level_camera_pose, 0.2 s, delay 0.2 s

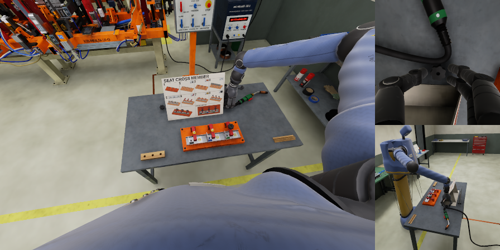R 305 810 701, -1 100 0, 14 0 -99, 46, tips 0 -35 177, 15 34 178, -15 33 178. Base. Head -8 58. Camera 843, 0 85 52, 100 0 0
R576702425499600500514500401046t500500500i500500500m500500500 B500500500 E500500

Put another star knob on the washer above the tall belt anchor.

R576703425499600500514500401046
